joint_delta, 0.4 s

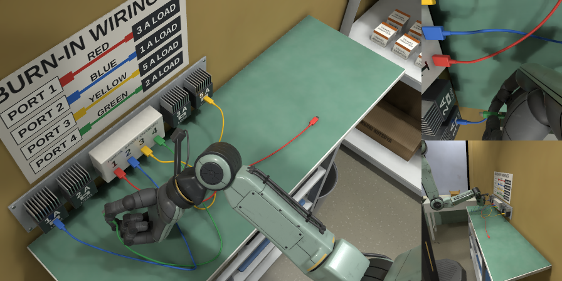R joints 49 4 106 38 -78 138, 559 -308 105, 100 -1 -7, -7 11 -99, 0, tips 21 46 128, 25 65 131, 9 54 76, -14 52 68. Torso joints 710. Base. Camera 443 101 928, -12 -55 -82, -98 21 0

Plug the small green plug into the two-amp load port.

R505547422507522478500t504521488i504480487m500500501r500500500 B500500500
